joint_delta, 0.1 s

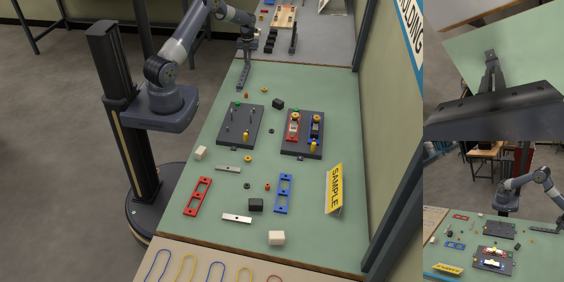R joints -63 61 58 0 60 154, 329 523 888, 1 1 -100, 100 -1 1, 9. Torso joints 546. Base. Camera 631 -1111 1816, -23 70 -67, 96 26 -6

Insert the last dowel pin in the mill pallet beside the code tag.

R501489502500510499491 B500500500
